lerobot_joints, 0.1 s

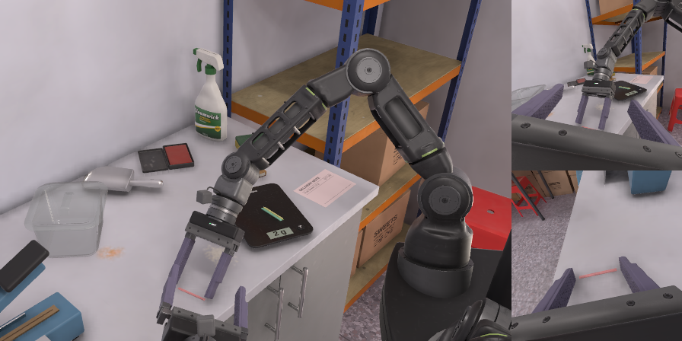R joints 15 33 20 107 32 27 84, 579 -16 23, 29 68 -67, 92 -39 0, 75. L joints 62 44 57 97 33 69 45, 525 127 172, 8 -99 -7, -93 -5 -36, 110. Torso joints 530. Camera 412 804 861, 5 -83 -55, -100 -8 4
{"right_j1.pos": 14.8, "right_j2.pos": 32.8, "right_j3.pos": 19.6, "right_j4.pos": 106.9, "right_j5.pos": 31.6, "right_j6.pos": 26.9, "right_j7.pos": 83.5, "right_grip.pos": 69, "left_j1.pos": 62.4, "left_j2.pos": 43.5, "left_j3.pos": 56.6, "left_j4.pos": 97.3, "left_j5.pos": 32.8, "left_j6.pos": 68.7, "left_j7.pos": 44.6, "left_grip.pos": 100, "t1.pos": 530.4}

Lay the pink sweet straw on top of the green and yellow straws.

{"right_j1.pos": 14.4, "right_j2.pos": 33.5, "right_j3.pos": 19.7, "right_j4.pos": 107.0, "right_j5.pos": 31.8, "right_j6.pos": 25.6, "right_j7.pos": 83.4, "right_grip.pos": 67, "left_j1.pos": 62.4, "left_j2.pos": 43.5, "left_j3.pos": 56.6, "left_j4.pos": 97.3, "left_j5.pos": 32.8, "left_j6.pos": 68.7, "left_j7.pos": 44.6, "left_grip.pos": 100, "t1.pos": 530.4}
